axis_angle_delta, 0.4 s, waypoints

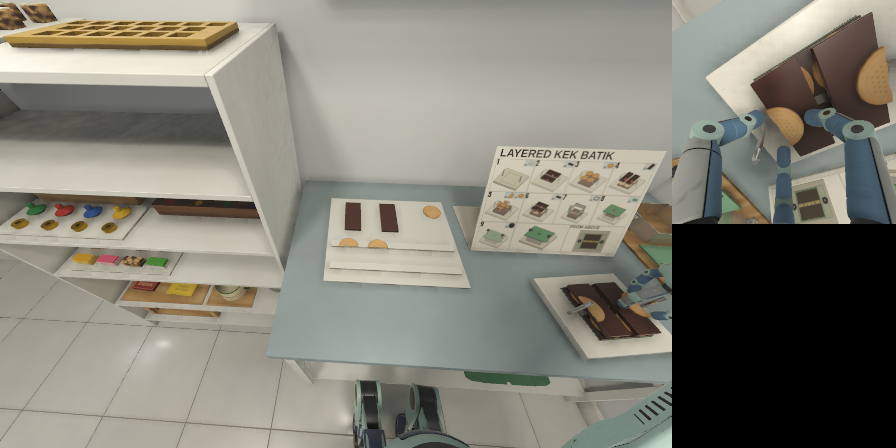R 311 -480 880, 1 0 -100, 78 63 1, 51, tips 0 -33 147, 30 18 147, -28 16 146. Base. Camera 59 216 1400, 64 5 -76, 8 -100 0

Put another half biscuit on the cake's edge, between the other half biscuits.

position: 0.2 0.7 3.9; gripper: 5.5; thumb: 0.0 -0.2 0.0; index: 0.0 0.1 0.0; middle: -0.3 0.2 0.0
base: 0.0 0.0 0.0
